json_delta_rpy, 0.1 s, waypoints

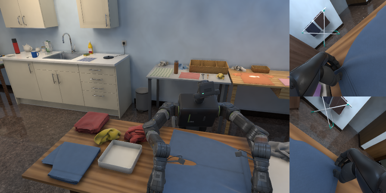R 819 -307 15, 0 0 -100, 97 -22 0, 14, tips 16 35 122, 20 62 124, 4 65 124, -12 62 122, -28 64 110. L 802 143 15, 0 0 -100, -97 24 0, 14, tips 16 -36 122, 21 -63 124, 4 -66 125, -12 -63 122, -28 -65 110. Base. Camera 1453 -329 843, -91 -5 -42, -5 100 -2

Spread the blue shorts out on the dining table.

{"right": {"position": {"x": 0.1, "y": -0.5, "z": -1.4}, "rotation": {"roll": 0.0, "pitch": -0.1, "yaw": -0.1}, "grip": 0.31, "thumb": {"thumb_x": -1.0, "thumb_y": -10.0, "thumb_z": 2.0}, "index": {"index_x": 0.0, "index_y": 7.0, "index_z": 1.0}, "middle": {"middle_x": 0.0, "middle_y": 3.1, "middle_z": 0.9}, "ring": {"ring_x": 0.0, "ring_y": 7.0, "ring_z": 0.0}, "little": {"little_x": 0.0, "little_y": 7.3, "little_z": -1.0}}, "left": {"position": {"x": 0.0, "y": 0.4, "z": -1.6}, "rotation": {"roll": 0.0, "pitch": 0.0, "yaw": -0.7}, "grip": 0.31, "thumb": {"thumb_x": -1.2, "thumb_y": 12.4, "thumb_z": 2.5}, "index": {"index_x": 0.0, "index_y": -6.0, "index_z": 1.0}, "middle": {"middle_x": 0.0, "middle_y": -2.3, "middle_z": 1.0}, "ring": {"ring_x": 0.0, "ring_y": -6.9, "ring_z": 0.0}, "little": {"little_x": 0.0, "little_y": -6.0, "little_z": 0.0}}, "base": {"forward": -0.2, "left": -0.4, "turn_left": 0.0}}
